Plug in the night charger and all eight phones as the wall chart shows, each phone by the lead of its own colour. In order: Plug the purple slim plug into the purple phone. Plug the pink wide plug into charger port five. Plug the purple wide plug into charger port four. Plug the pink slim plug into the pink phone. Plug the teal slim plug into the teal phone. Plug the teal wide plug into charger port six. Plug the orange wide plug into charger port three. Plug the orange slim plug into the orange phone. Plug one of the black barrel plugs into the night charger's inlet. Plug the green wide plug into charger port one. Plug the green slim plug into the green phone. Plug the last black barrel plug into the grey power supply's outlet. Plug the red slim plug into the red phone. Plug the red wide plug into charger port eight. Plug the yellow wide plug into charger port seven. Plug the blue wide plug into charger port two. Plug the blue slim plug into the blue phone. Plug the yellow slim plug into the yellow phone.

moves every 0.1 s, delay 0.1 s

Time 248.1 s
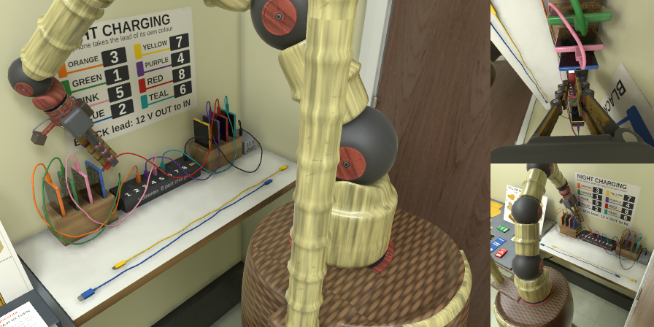C531 R413634478534588534428500570015e470509422

R497491493
R498490496499500502500
R497490496497500504500
R496491496493500507500
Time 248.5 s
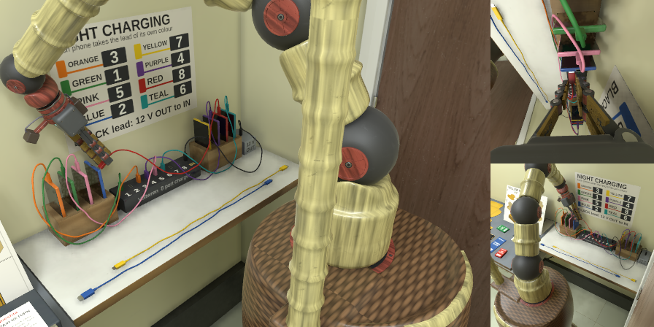C531 R412631476532588534428499569015e469509421

R497492495489500510500
R498494496487500513500
R498496496487500513500
R499497498491500509500
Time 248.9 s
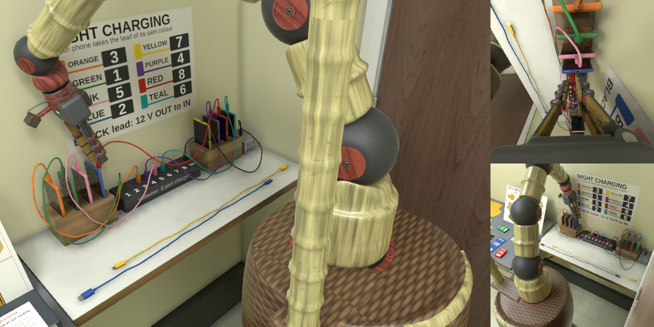C531 R410629474519596521428499569015e475504422

hold
hold
R502499501500500500493
R508499508
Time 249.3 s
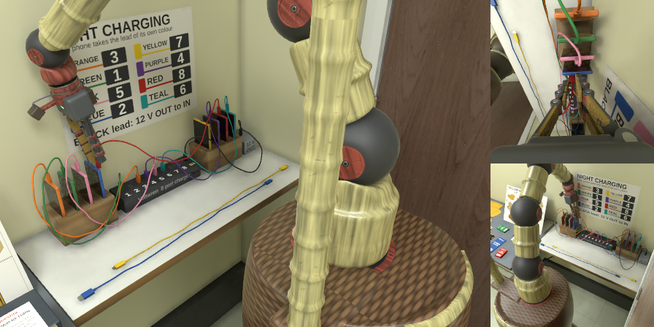C531 R409629473514598515428500569015e478502424

R516498517
R526498528501500501500
R532498535
R535498540502500500500
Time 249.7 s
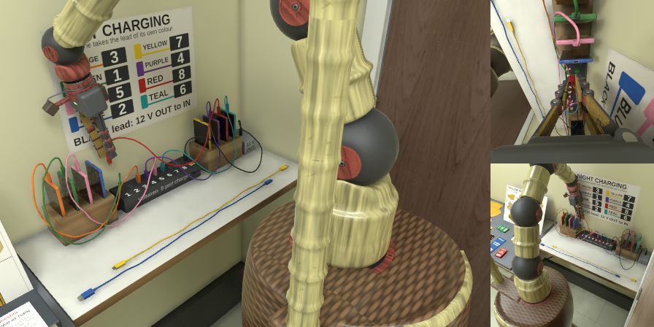C531 R416629482514598516428499569014e481501427

R535497541502500499500
R535499541502500499500
R534498540502500499500
R535498540503500500500
